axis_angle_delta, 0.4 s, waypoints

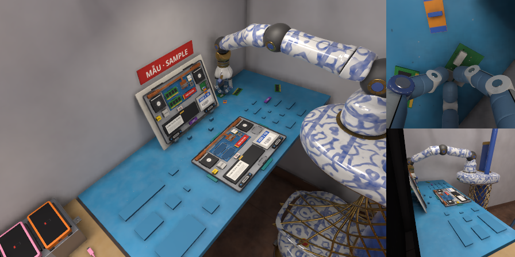R 691 -78 20, 0 0 -100, 100 -7 0, 8, tips 0 -11 147, 11 6 148, -11 6 148. Base. Camera 4 794 775, 56 -49 -67, -74 -67 -12

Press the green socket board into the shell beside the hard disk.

position: 0.0 0.0 -0.1; rotation: 0.38 0.93 0.02 0.1; gripper: 0.0; thumb: 0.0 0.7 -0.3; index: -0.9 -0.4 -0.5; middle: 0.9 -0.5 -0.5
base: 0.0 0.0 0.0
